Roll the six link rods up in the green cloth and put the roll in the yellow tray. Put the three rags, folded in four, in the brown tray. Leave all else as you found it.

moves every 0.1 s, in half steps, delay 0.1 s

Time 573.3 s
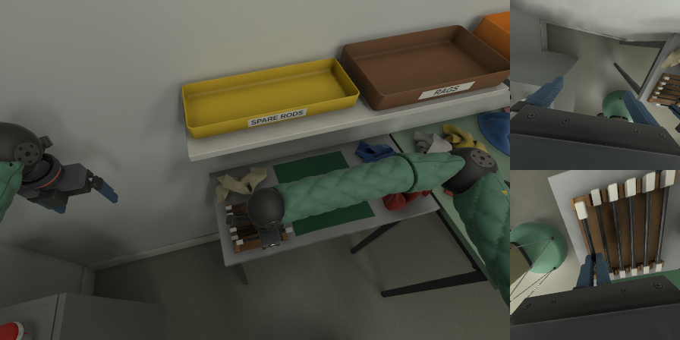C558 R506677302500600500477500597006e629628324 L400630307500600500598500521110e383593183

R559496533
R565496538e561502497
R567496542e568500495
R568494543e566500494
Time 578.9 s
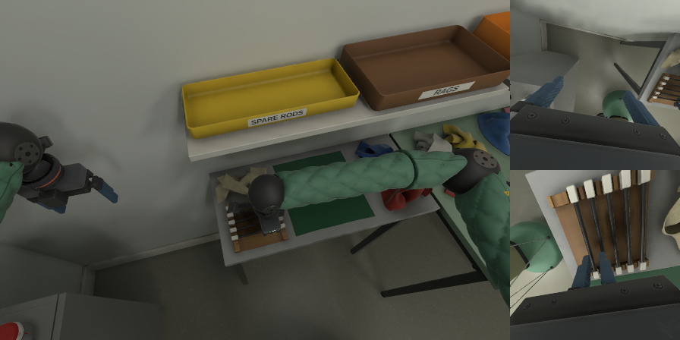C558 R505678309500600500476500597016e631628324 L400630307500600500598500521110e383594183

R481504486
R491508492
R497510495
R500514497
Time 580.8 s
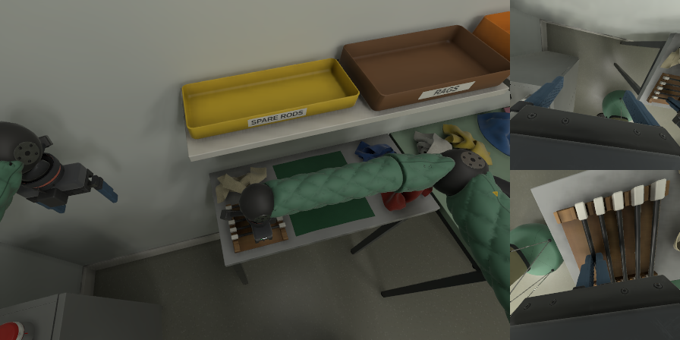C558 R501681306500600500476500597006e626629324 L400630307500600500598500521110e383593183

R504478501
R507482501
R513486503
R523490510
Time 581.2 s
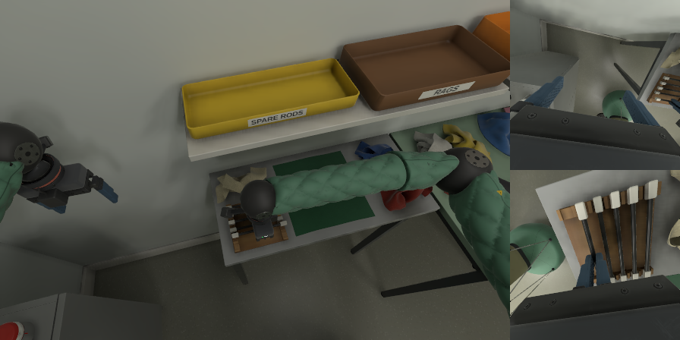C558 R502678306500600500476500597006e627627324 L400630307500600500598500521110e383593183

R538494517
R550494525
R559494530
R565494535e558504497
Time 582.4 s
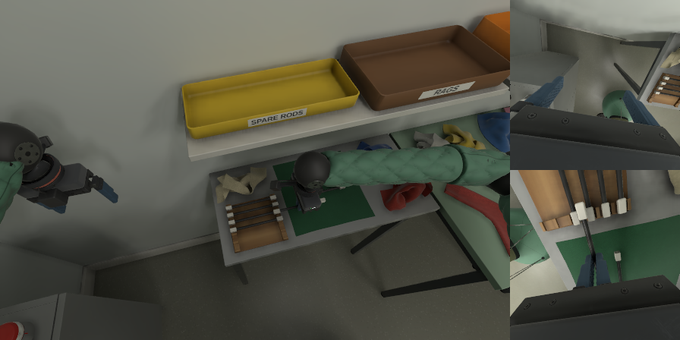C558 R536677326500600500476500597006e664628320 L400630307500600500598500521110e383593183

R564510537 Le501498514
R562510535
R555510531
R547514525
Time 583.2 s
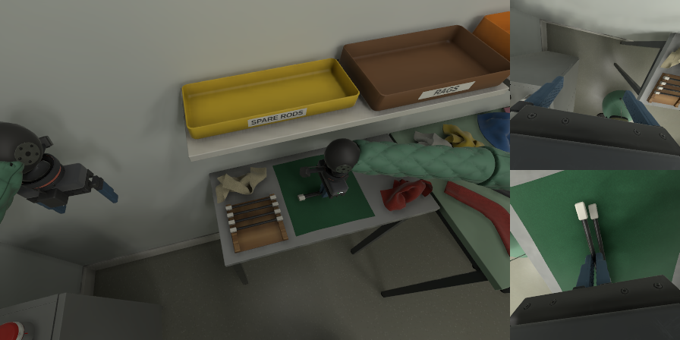C558 R556682338500600500476500597006e680629315 L400630307500600500598500521110e383593183

R503506500
R501504498
R501502498
hold
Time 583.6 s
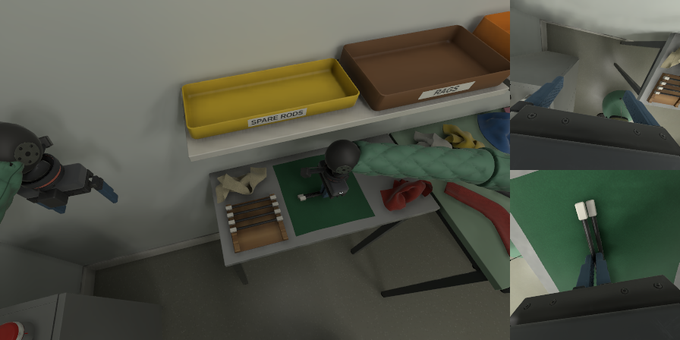C558 R556684338500600500476500597006e680630315 L400630307500600500598500521110e383593183

hold
hold
R501496498502500501510
hold
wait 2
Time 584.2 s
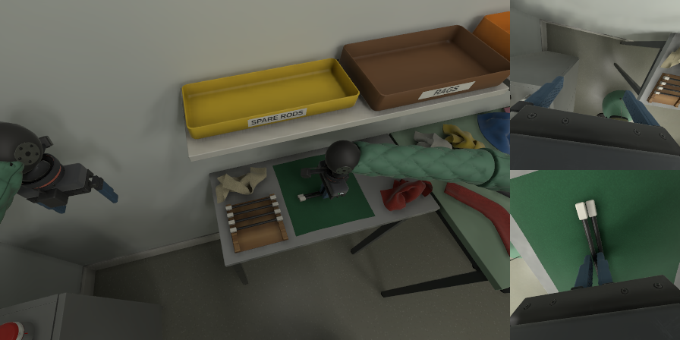C558 R556684338500600500476500597016e680630315 L400630307500600500598500521110e383593183

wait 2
R500490497
R498482496
R495474496
R494472495
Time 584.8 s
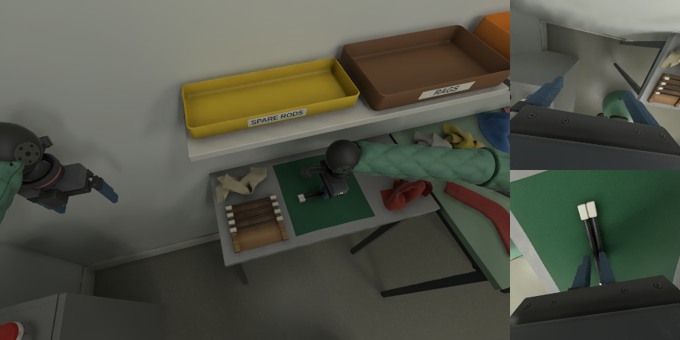C558 R555682338500600500476500597016e680629315 L400630307500600500598500521110e383593183

R491474495
R490482494
R479488490
R469492484
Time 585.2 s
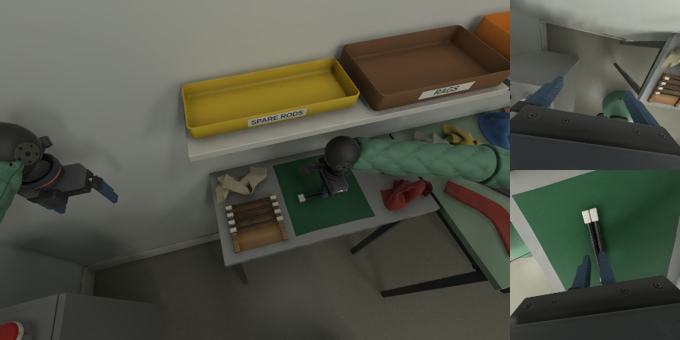C558 R553678337500600500476500597016e678628316 L400630307500600500598500521110e383593183

R452494477
R440494469
R426494463e422498523
R422494462
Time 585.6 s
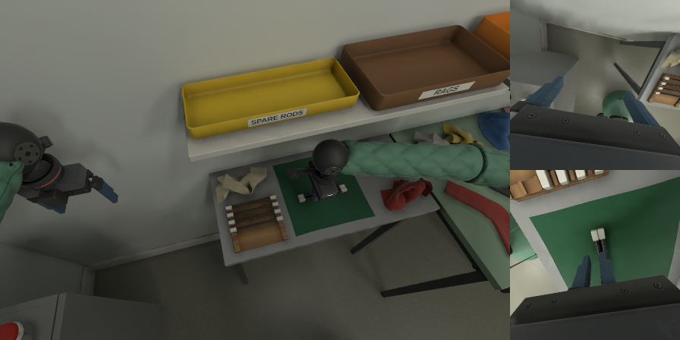C558 R542677332500600500476500597016e665627320 L400630307500600500598500521110e383594183

R419494462
R421496460
R425498461
R432498465
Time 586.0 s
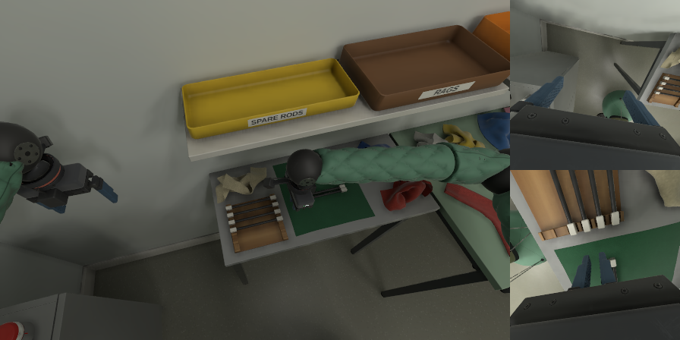C558 R525677324500600500476500597016e649627323 L400630307500600500598500521110e383594183

R441496470e432500508
R444498470
R447498473
R450502472
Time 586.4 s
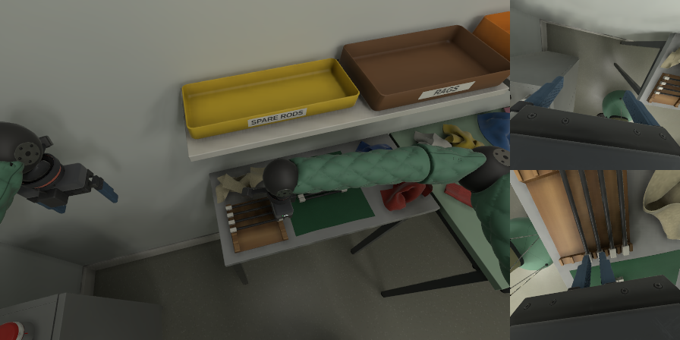C558 R513677319500600500476500597016e639626324 L400630307500600500598500521110e383594183

R453502475
R459504477
R468504482
R481504489
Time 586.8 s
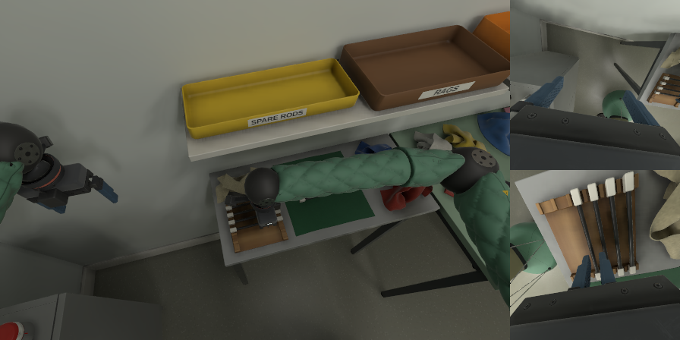C558 R502678313500600500476500597016e627628324 L400630307500600500598500521110e383594183

R491506492
R497510497
R500514500
R500514500e490508499
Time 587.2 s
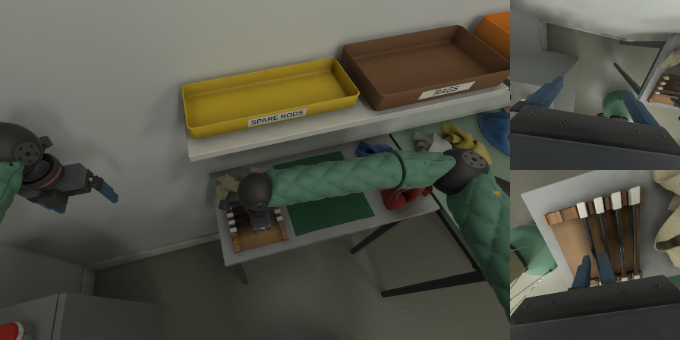C558 R500680312500600500476500597016e625629324 L400630307500600500598500521110e383594183

R500512497
R500508497
hold
hold
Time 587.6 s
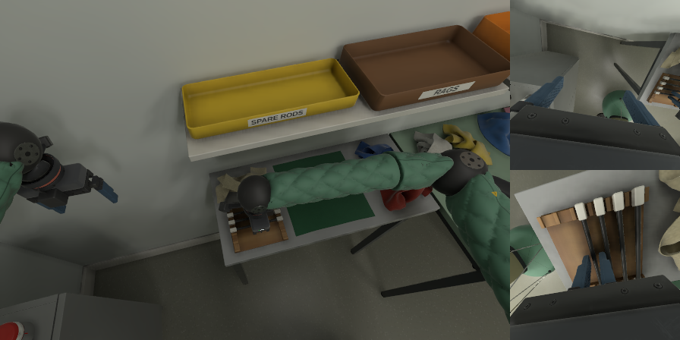C558 R499683312500600500476500597016e625630324 L400630307500600500598500521110e383594183

R504496498500500500484
hold
hold
hold
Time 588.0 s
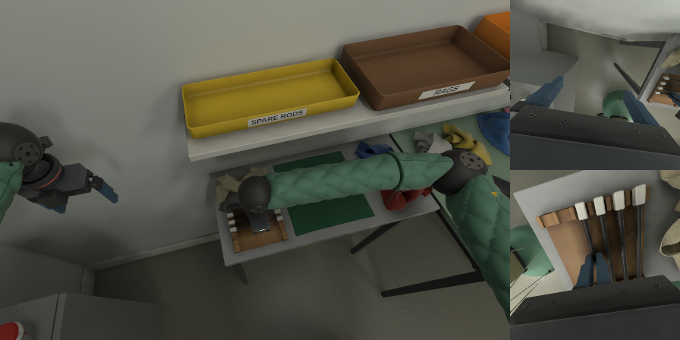C558 R500683312500600500476500597007e625630324 L400630307500600500598500521110e383593183

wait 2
R503490500
R503484500
R504478498
R504476498
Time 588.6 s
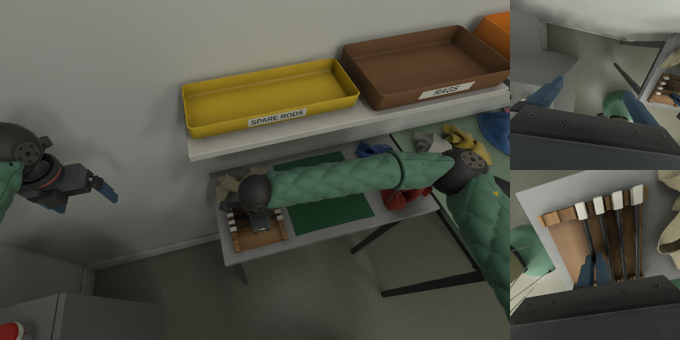C558 R500681312500600500476500597006e626628324 L400630307500600500598500521110e383593183

R506476500
R507482501
R515486505
R523492507
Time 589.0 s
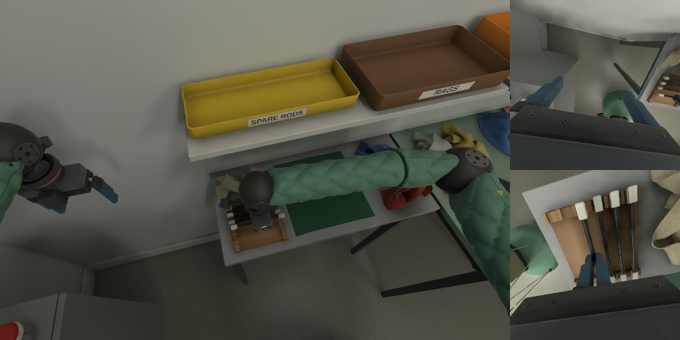C558 R501678313500600500476500597006e627627324 L400630307500600500598500521110e383593183

R538494511
R549494516
R561494521
R567496524e555502497
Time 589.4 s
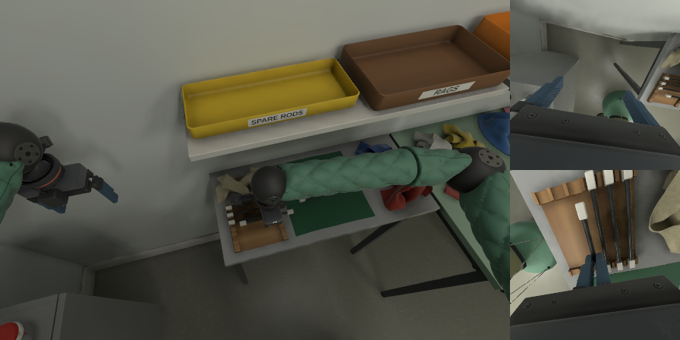C558 R510677316500600500476500597006e636627324 L400630307500600500598500521110e383593183

R574496527e566498497
R573494529
R573498526
R566496525
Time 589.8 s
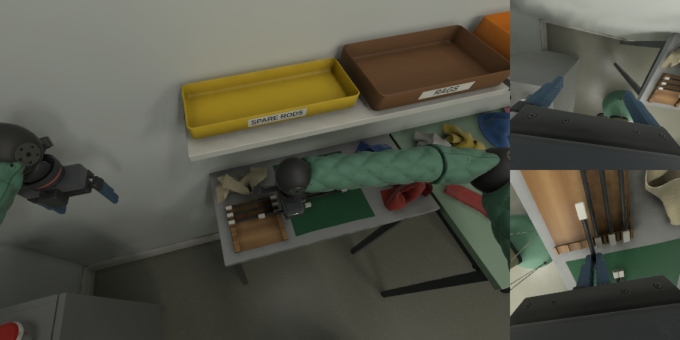C558 R523677321500600501476499597006e648627323 L400630307500600500598500521110e383594183

R564500524
R563500522
R566504525
R567506526e557506486
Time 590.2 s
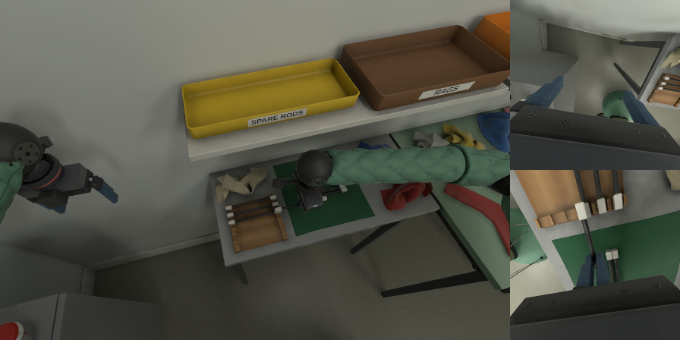C558 R538677327500600500476500597006e664628320 L400630307500600500598500521110e383594183

R567510526e556506485
R564510524e547508485
R557512520e544512485
R551512520
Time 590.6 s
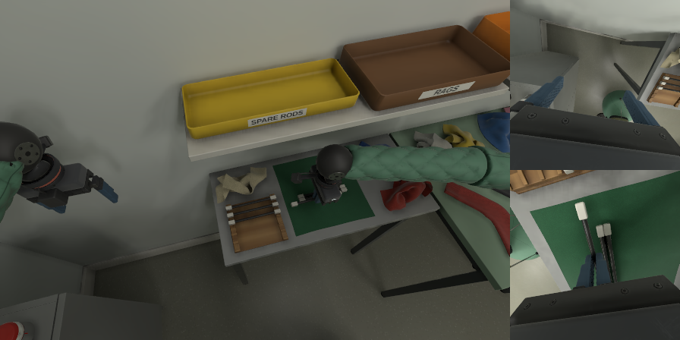C558 R550680332500600500476500597006e674628318 L400630307500600500598500521110e383593183

R535510514
R525512508
R515508505
R507506501
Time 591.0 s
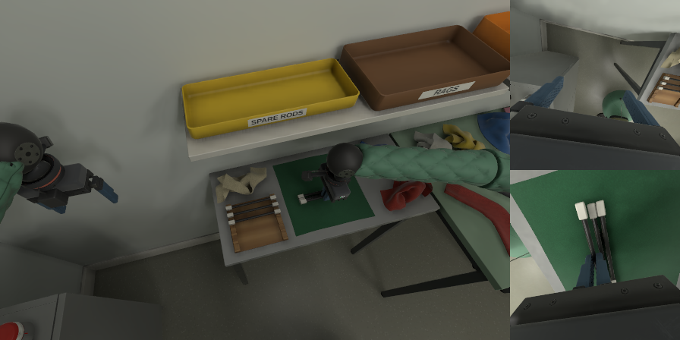C558 R556682335500600500476500597006e681630315 L400630307500600500598500521110e383593183

R503506497
R503504497
hold
hold
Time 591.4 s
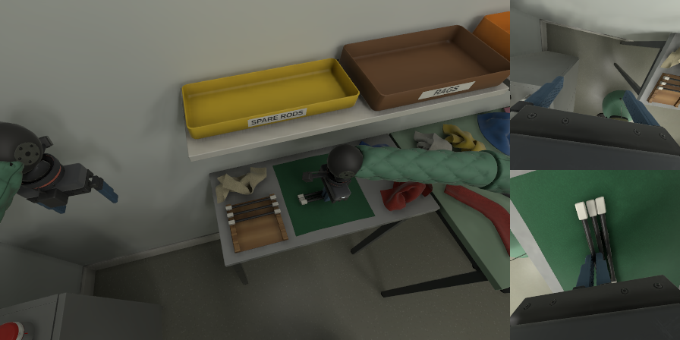C558 R557684335500600500476500597006e682631314 L400630307500600500598500521110e383593183

hold
R501498498500500500510
hold
hold
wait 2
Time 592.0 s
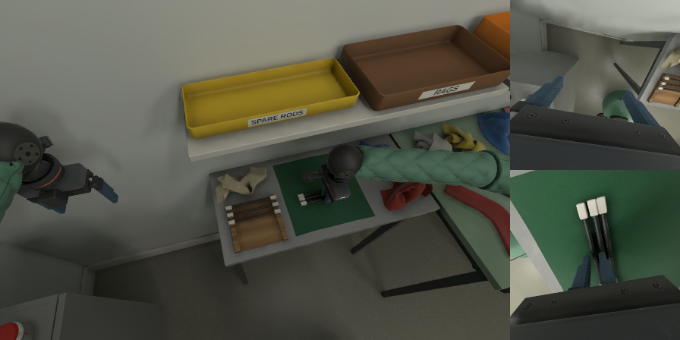C558 R557684335500600500476500597016e681631315 L400630307500600500598500521110e383593183

hold
hold
hold
R498488499
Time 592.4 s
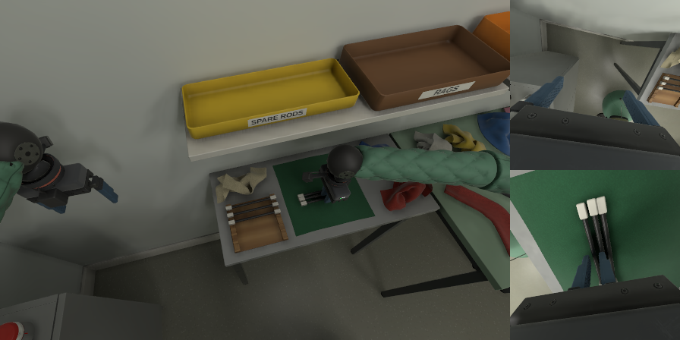C558 R557684335500600500476500597016e681631315 L400630307500600500598500521110e383593183

R497478497
R494470498
R493470496
R491474498
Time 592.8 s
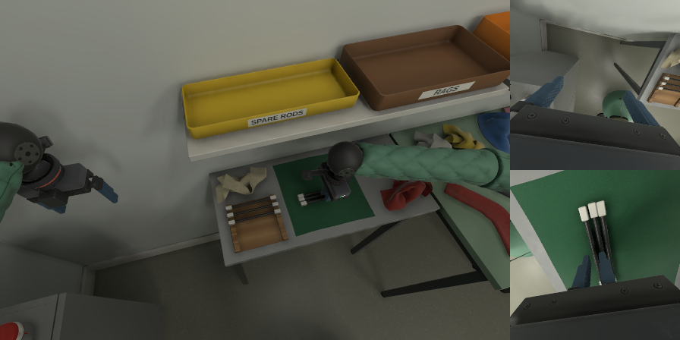C558 R555679335500600500476500597016e680629315 L400630307500600500598500521110e383593183

R490480496
R480486493
R467492490
R451496484
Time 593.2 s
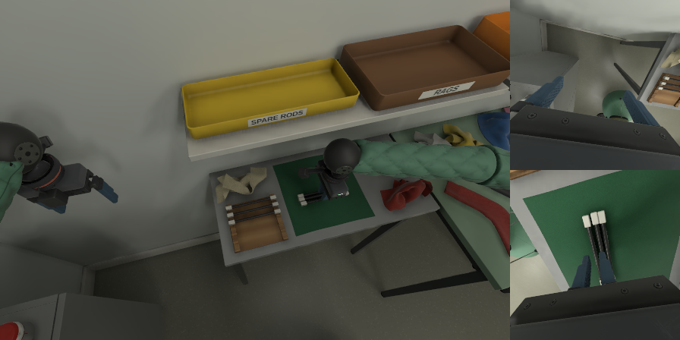C558 R551677334500600500476500597016e676628317 L400630307500600500598500521110e383593183

R436496479e435502520
R426496476e421500521 Le502498513
R419496475e415498522
R416500472
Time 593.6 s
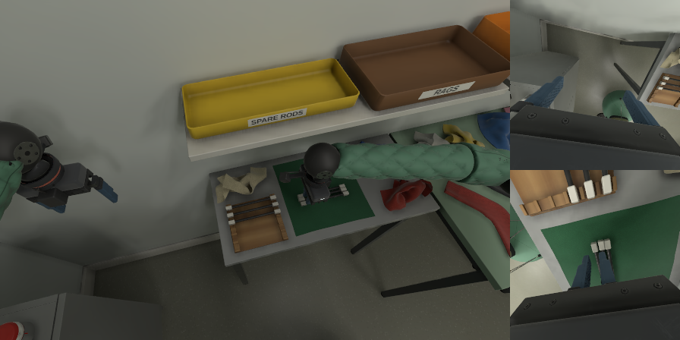C558 R538677330500600500476500597016e666627320 L400630307500600500598500521110e383592183

R416494475
R423494476
R432496478
R439498479
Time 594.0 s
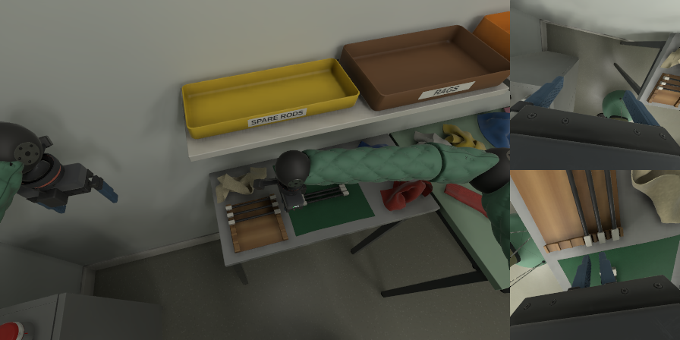C558 R519677325501600500477500597016e645627324 L400630307500600500598500521110e383593183

R440500480e435504505
R443500483e439502503
R445500481e438504502
R452502482
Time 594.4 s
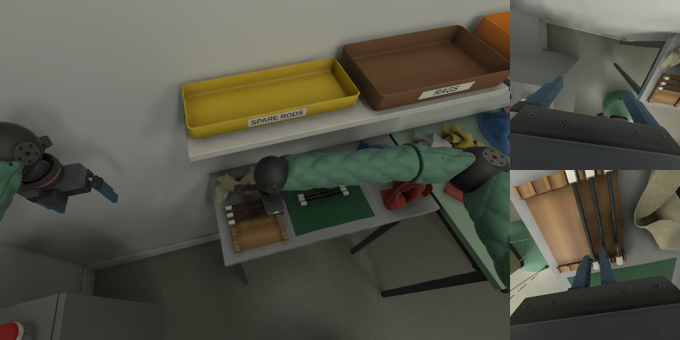C558 R507677321500600500476500597016e633627324 L400630307500600500598500521110e383593183

R456502486
R469502489
R480506493
R488508495
